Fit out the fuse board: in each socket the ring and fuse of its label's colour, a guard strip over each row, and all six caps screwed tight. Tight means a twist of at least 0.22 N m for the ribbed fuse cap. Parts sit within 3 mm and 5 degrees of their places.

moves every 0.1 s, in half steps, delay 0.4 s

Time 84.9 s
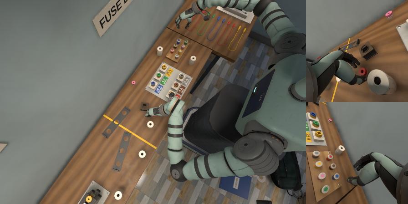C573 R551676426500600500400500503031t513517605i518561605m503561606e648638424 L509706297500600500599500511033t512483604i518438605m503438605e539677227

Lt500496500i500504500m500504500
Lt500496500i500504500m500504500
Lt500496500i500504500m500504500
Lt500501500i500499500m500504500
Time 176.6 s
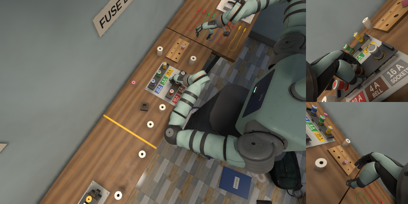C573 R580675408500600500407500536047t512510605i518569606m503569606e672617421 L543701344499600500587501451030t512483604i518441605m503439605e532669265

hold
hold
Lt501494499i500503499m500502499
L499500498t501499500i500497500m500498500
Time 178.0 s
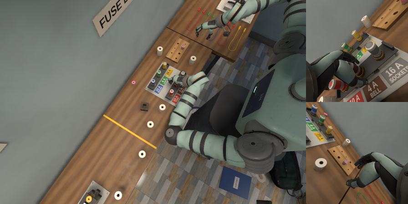C573 R580675408500600500407500536047t512510605i518569606m503569606e672617421 L543703344499600500587501451049t513493604i518431605m503431605e532670265

L504466498
L504444498
L500426496502498499500e487474518
L496424488500494500500e482468514
L488436477500490500500e472452503
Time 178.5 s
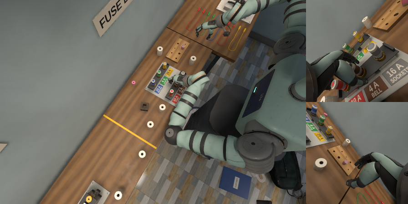C573 R580675408500600500407500536047t512510605i518569606m503569606e672617421 L543700344499600500587501451047t513491604i518431605m503431605e532669265

L474458451500484500500e461444473
L460480428500482500500e456444442
L452494414499480498500e461450423
L450498409499478498500e475466414
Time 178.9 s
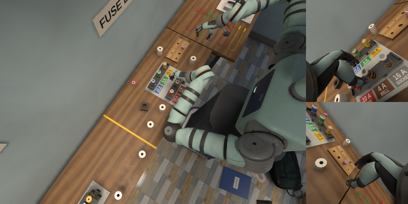C573 R580675409500600500407500536047t512510605i518569606m503569606e672617421 L542685342499600501589502455047t513490604i518431605m503431605e528661267

L449498409497478499500e489480411
L450500414497478499500e498488411
L458516425499482498500
L469532442500484500500
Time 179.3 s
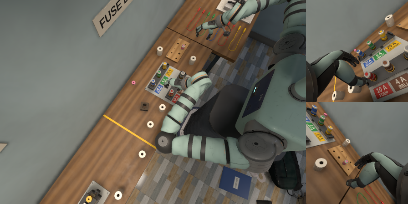C573 R580675408500600500407500536047t512510605i518569606m503569606e672617421 L530683322499600501596501471047t513490604i518431605m503431605e520651251

L482536466498486501500
L492536486498490501500
L498528496
L501518497
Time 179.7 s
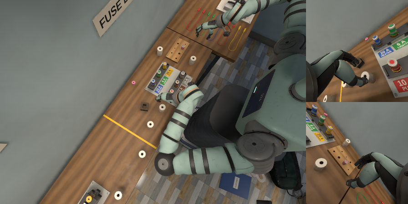C573 R580675408500600500407500536047t512510605i518569606m503569606e672617421 L522687308500600501599500484047t513490604i518431605m503431605e521651234

L501512497500500500500
L501510497
L502506499
L502500499
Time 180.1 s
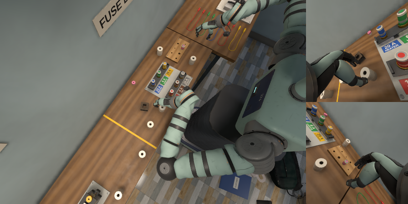C573 R580675408500600500407500536047t512510605i518569606m503569606e672617421 L521693307500600500599500487047t513490604i518431605m503431605e523655232

hold
hold
hold
L501506497
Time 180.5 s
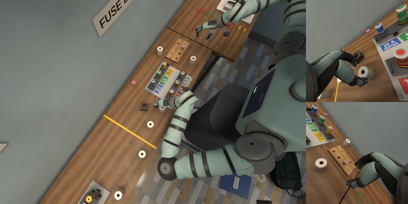C573 R580675408500600500407500536047t512510605i518569606m503569606e672617421 L521695307500600500599500487047t513490604i518431605m503431605e524656232

L501514497
L501522497
L501528497t500497500i500503500m500503500
L501522497t500495500i500505500m500505500
L502512499t500495500
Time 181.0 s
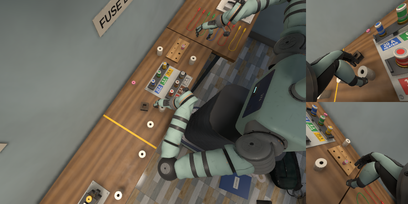C573 R580675408500600500407500536047t512510605i518569606m503569606e672617421 L521697307500600500599500487047t513490604i518431605m503431605e524657232

L502506499t500496500i500504500m500505500
L501500497t500496500i500504500m500505500
Lt500496500i500504500m500505500
Li500504500m500505500
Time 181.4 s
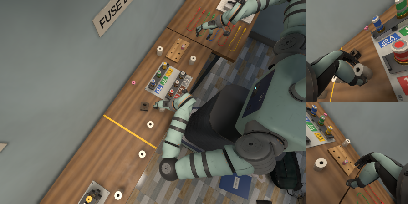C573 R580675408500600500407500536047t512510605i518569606m503569606e672617421 L521702307500600500599500487038t513486604i518436605m503435605e526660231

Lt499501500i500501500m500505500
Lt500496500i500501500m500501500
Lt501486497i500507499m500503499
Lt502476494i500513497m500505498
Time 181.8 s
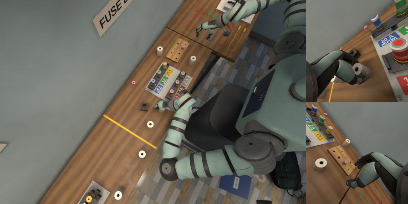C573 R580675408500600500407500536047t512510605i518569606m503569606e672617421 L521702307500600500599500487032t513484604i518439605m503440605e526660231

L502496499t502476493i499514496m500507497
L502486499500498500500t502476493i499516496m501510497
L500472504500496500500
L500462525500492500500
L498458548500488500500
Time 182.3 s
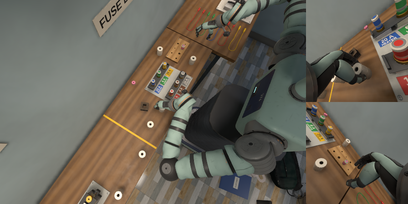C573 R580675408500600500407500536047t512510605i518569606m503569606e672617421 L521702307500600500599500487028t513481604i518440605m503440605e526660231

L495456571500486500500
L493456585500484500500e478456604
L495456589500482500500e477422610
L495454589501482502500e483404609
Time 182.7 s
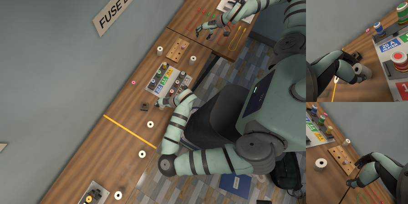C573 R580675408500600500407500536047t512510605i518569606m503569606e672617421 L521694314500600500600500494028t513482604i518441605m504441605e523658239

L492452588501482502500e496402604
L492452588502482499500e513420597
L494454582502482499500e526446588
L495460575503484501500e531454581
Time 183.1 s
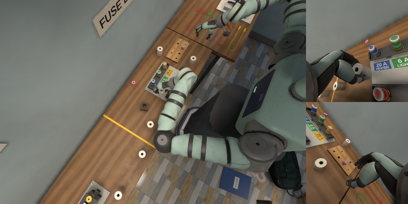C573 R580675409500600500407500536047t512510605i518569606m503569606e672617421 L519685335500600499600500508028t513482604i518441605m504441605e519643263

L495470564503488501500e531468567
L496478548503490501500
L497498529503494501500
L499514512500496500500
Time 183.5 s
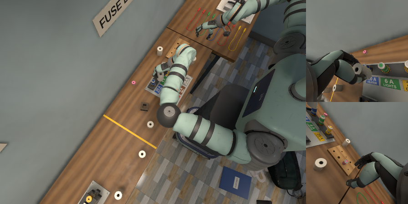C573 R580675409500600500407500536047t512510605i518569606m503569606e672617421 L517678351500600499598500520028t513482604i518441605m504441605e524627283

L501518502500498500500
L501516497
L501512497
L501510497
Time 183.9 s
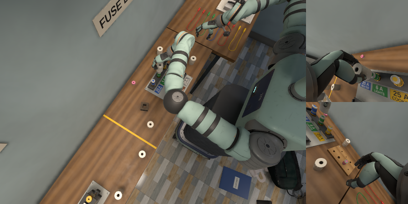C573 R580675408500600500407500536047t512510605i518569606m503569606e672617421 L517678359500600499596500526028t513482604i518441605m504441605e528627291

hold
hold
hold
hold
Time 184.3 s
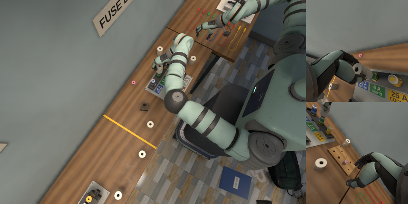C573 R580675408500600500407500536047t512510605i518569606m503569606e672617421 L516681359500600500597500526028t513482604i518441605m504441605e529629292

hold
L503508496
L503520496
L503532496
L500538496
L500536496
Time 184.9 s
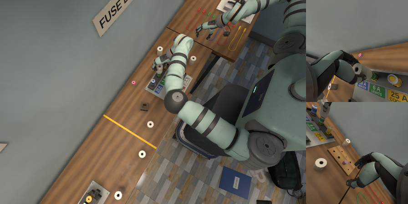C573 R580675408500600500407500536047t512510605i518569606m503569606e672617421 L517683359500600500597500526028t513482604i518441605m504441605e529630292

L501526497
L503516496
L501508497
L501502497
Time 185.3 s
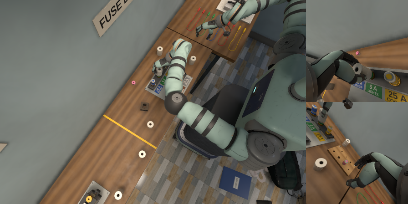C573 R580675409500600500407500536047t512510605i518569606m503569606e672617421 L516690359500600500597500526028t513482604i518441605m504441605e530635292

hold
hold
L501500497500506500500
L501500497500518500500
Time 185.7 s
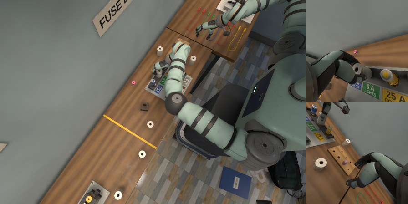C573 R580675408500600500407500536047t512510605i518569606m503569606e672617421 L517693359500600500597500526028t513482604i518441605m504441605e530637292

L503500496502540499500
L503500496502564499500
L503500496500588500500
L503500496500604500500
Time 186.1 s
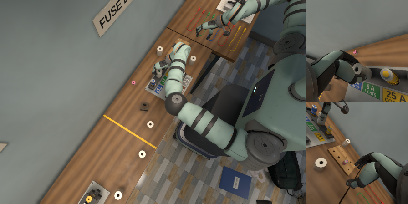C573 R580675408500600500407500536047t512510605i518569606m503569606e672617421 L517693359500600500599500516028t514482604i518441605m504441605e529637291

L503500496500610500500
L503500496500610500500
L503500496502610499500
L503502494501610497500
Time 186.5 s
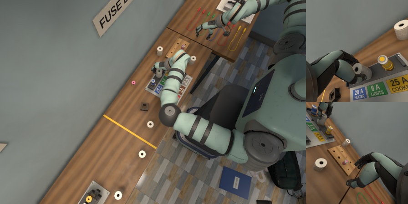C573 R580675408500600500407500536047t512510605i518569606m503569606e672617421 L517693359500600500587500451028t514482604i518441605m504441605e522640277

L502500495499608498500
L500500496500606500500
L500500496502606499500
L500500496502608499500
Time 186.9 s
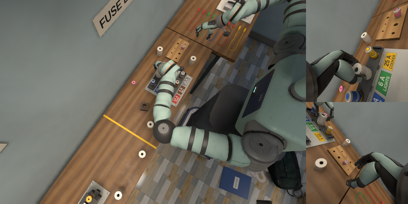C573 R580675408500600500407500536047t512510605i518569606m503569606e672617421 L517693359500600499522499403028t514481604i518440605m504440605e518640264

L500500496502600499500
L502500495501588497500t500481495i500512497m500508498
L502500495502560499500t500493499i500505499m500503499
L503498496500532500500t500501500i500499500m500499500
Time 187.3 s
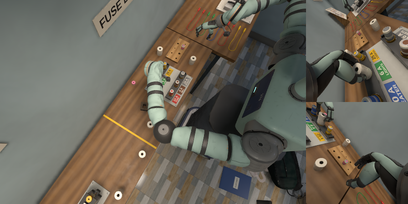C573 R580675408500600500407500536047t512510605i518569606m503569606e672617421 L517693359499600499454499411028t514481604i518441605m504441605e520643269

L502498495498508501500
L502498495500490500500t500501500i500498500m500498500
L501498497500464500500t500502500i500498500m500498500
L501498497500438500500t500505500i500495500m500495500
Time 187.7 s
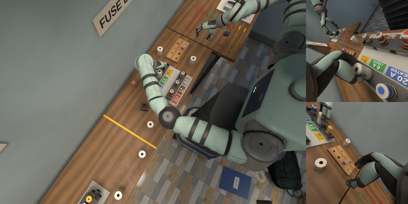C573 R580675409500600500407500536047t512510605i518569606m503569606e672617421 L517694359500600500419500442031t514483605i518440605m503440605e525643281

L501498497501414502500t500507500i500493500m500493500e472488431
L501498497501400502500t499505500
L502496499500396500500
L504496498502396499500
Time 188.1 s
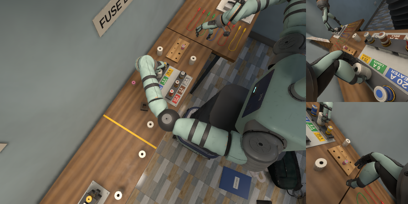C573 R580675408500600500407500536047t512510605i518569606m503569606e672617421 L517694359500600499437499422035t514485605i518437605m503437606e522644273

L502496499502394499500
L501496502502392499500
L498496501503390501500
L497496499501390502500
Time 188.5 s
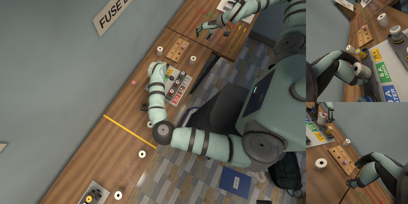C573 R580675408500600500407500536047t512510605i518569606m503569606e672617421 L517694358500600498510499400046t513490605i518431605m503431606e517636264

L497496499499390503500
L499496498499390503500t500497500i500502500m500502500
L501496497498398501500t500493500i500505500m500505500
L499494498498410501500t500494500m500505500
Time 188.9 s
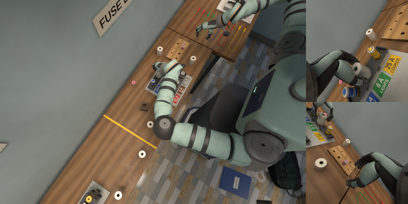C573 R580675408500600500407500536047t512510605i518569606m503569606e672617421 L517694359501600500585499448046t513490605i518431605m503431606e520636272

L500496496498438501500t500495500i500505500m500506500
L502496495498468501500t500496500i500505500m500506500
L501496497498492501500t500501500i500505500m500506500
L501496497500508500500i500505500m500506500
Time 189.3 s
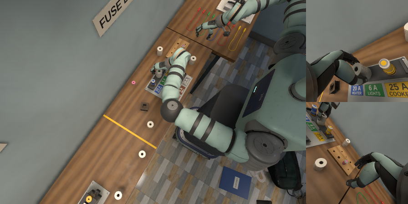C573 R580675409500600500407500536047t512510605i518569606m503569606e672617421 L517694359500600501599500511037t513485605i518435605m503435606e528636288

L501498497500534500500i500505500m500501500
L503498496500560500500t500491499i500505499m500503499
L503498496500582500500t501481496i499509497m500505497e465508437
L504498498500600500500t502473492i499515495m501508496
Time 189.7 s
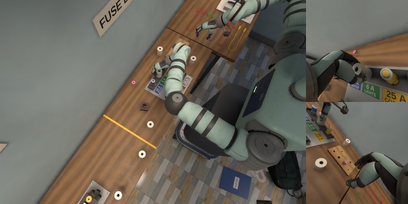C573 R580675408500600500407500536047t512510605i518569606m503569606e672617421 L516694359500600500598500518032t513485605i518440606m503441606e529635291

L504498498500608500500t501475493i499516495m501508497
L503496496501610497500i500517495m501509497
L503496496501610497500
L503498496500608500500
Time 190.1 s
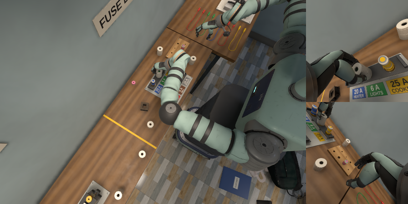C573 R580675408500600499407500536047t512510605i518569606m503569606e672617421 L517694359500600500593500463029t513482604i517440605m503441605e522637278

L503498496500606500500
L502496495501604497500
L500496496501604497500
L500496496502608499500
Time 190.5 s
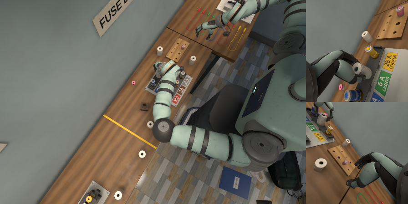C573 R580675409500600500407500536047t512510605i518569606m503569606e672617421 L517694359499600499526499403028t512481604i519440605m504441605e518637264

L502496495501602497500
L503496496501592497500t502479494i498516496m500509498
L503496496500566500500t501490498i499507499m500504499
L504496495500536500500t500501500i501500500m500499500
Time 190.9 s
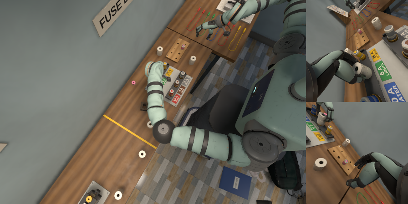C573 R580675409500600500407500536047t512510605i518569606m503569606e672617421 L517694359499600500457499410028t513481605i519440605m504441605e520642268

L502496495500510500500i501499500
L502496495500492500500t500501500i501498500m500498500
L502496495498468501500t500501500i500498500m500498500
L501496497498442501500t500503500i500496500m500496500e476496447
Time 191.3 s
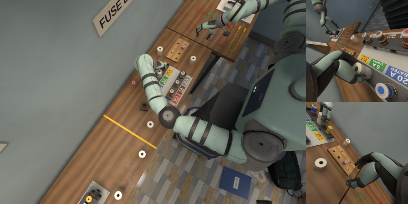C573 R580675409500600500407500536047t512510605i518569606m503569606e672617421 L517694359500600500419501442031t513483605i518439606m503440605e525643281

L501498497501420502500t500508500i500493500m500492500
L501498497501402502500t500506500i499495500
L502496499502396499500m500496500
L504496498502398499500
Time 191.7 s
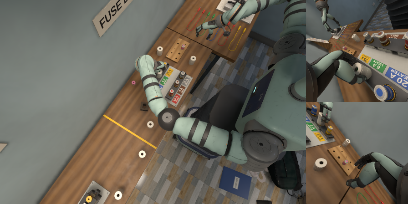C573 R580675408500600500407500536047t512510605i518569606m503569606e672617421 L517694359499600499441499419036t513485605i519436606m503437606e522643274

L504498498502400499500
L502498499502400499500
L500496500503396501500
L498496501501390502500
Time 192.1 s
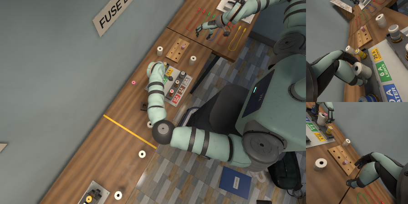C573 R580675408500600500407500536047t512510605i518569606m503569606e672617421 L517694359499600499505499400046t513490605i518432606m503431606e517634264

L497496499501388502500
L499496498498390501500e535494583
L499496498498396501500t500494500i500505500m500505500
L499494498499404503500
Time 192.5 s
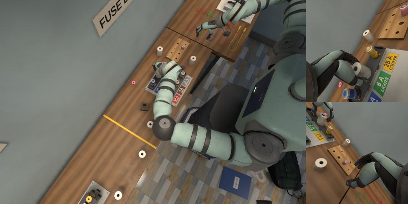C573 R580675408500600500407500536047t512510605i518569606m503569606e672617421 L517694359501600500581499441046t513490605i518432606m503431606e519634271

L501496497498426501500t500494500i500505500m500506500
L503496496498456501500t500495500i500506500m500506500
L502496495498478501500t500496500i500506500m500506500
Lt500495500i500506500m500506500
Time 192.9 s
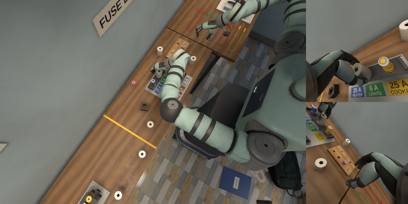C573 R580675409500600500407500536047t512510605i518569606m503569606e672617421 L516694359500600501600500505039t513487605i518435606m503434606e527632288

Lt500500499i500501500m500506500
Lt500491498i499506498m500503498
Lt501481495i499512496m500505497
L503496496500504500500t502473492i499517494m500508496
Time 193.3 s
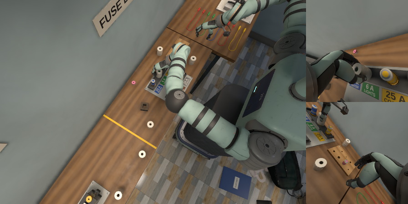C573 R580675408500600500407500536047t512510605i518569606m503569606e672617421 L516694359500600500596500526031t513484605i518440606m503440606e530632293

L501496497500510500500i499516495
L501496497502524499500
L503496496502548499500t501476493
L503496496500574500500i500517495
L503498496500594500500e462508428
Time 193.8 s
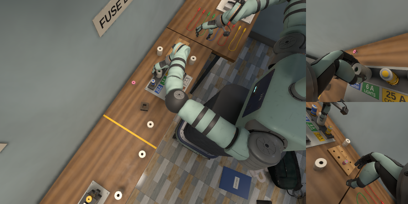C573 R580675409500600500407500536047t512510605i518569606m503569606e672617421 L517694359500600500598500520028t513482604i517441605m503441605e530632292

L502498495500606500500
L502496495500610500500
L503498496502610499500
L502498495501610497500
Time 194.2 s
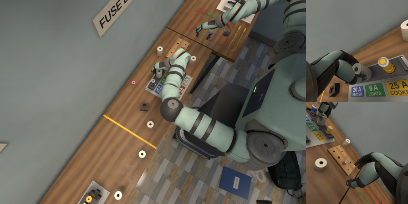C573 R580675408500600499407500536047t512510605i518569606m503569606e672617421 L517694359500600500596500471028t513482604i518441605m503441605e523633281

L502498495499608498500
L500498496502604499500
L497496495502600499500
L497496495502602499500
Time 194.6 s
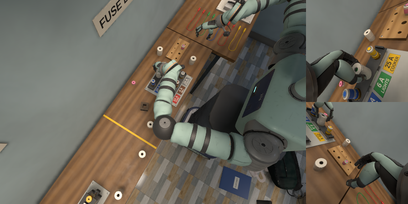C573 R580675408500600500407500536047t512510605i518569606m503569606e672617421 L517695359500600498534498406028t513481604i518441605m503441605e518634266

L500496496502604499500
L500496496502598499500
L500496496501582497500t499485496i499512497m501506498
L501496497502550499500t500496500i500503500m500501500
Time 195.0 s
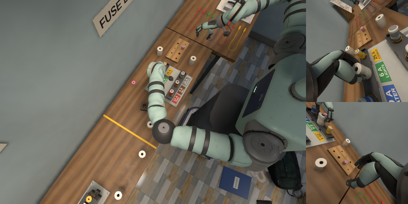C573 R580675409500600500407500536047t512510605i518569606m503569606e672617421 L517695359499600499458499409028t514481604i518441605m503441605e519639267

L501496497500522500500t500501500i500499500m500499500
L500496496498502501500t500501500i500498500m500498500
L500496496500482500500t500501500i500498500m500498500
L501498497500454500500t500502500i500498500m500498500
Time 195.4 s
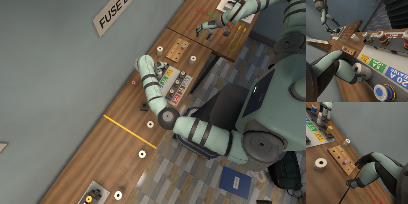C573 R580675409500600500407500536047t512510605i518569606m503569606e672617421 L517695359500600501420500440029t514482604i518440606m503440605e525642280

L501498497500430500500t500506500i500494500m500494500e472490438
L501496497500410500500t499507500i500492500m500493500
L501496497500398500500t499505500i500495500
L504496498501400502500m501498500
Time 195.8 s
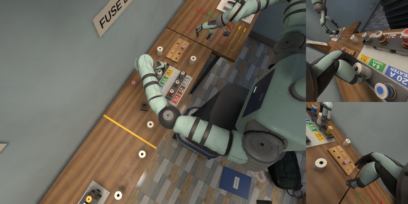C573 R580675408500600500407500536047t512510605i518569606m503569606e672617421 L517695359500600499435499424035t514484605i518437606m503437605e523642276

L505496497502404499500e492458493
L504498498502400499500e500500504
L500496500502394499500
L496494502503390501500
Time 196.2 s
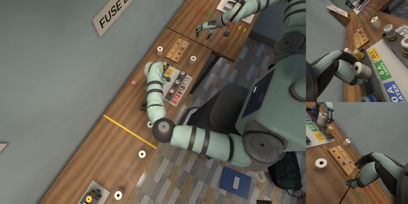C573 R580675408500600500407500536047t512510605i518569606m503569606e672617421 L517695359499600498494498400046t513490605i518431606m503431605e517632265

L498494501501388502500
L500496500499388503500
L499496498499390503500t500497500i500501500m500502500
L499496498499400503500t500495500i500504500m500505500
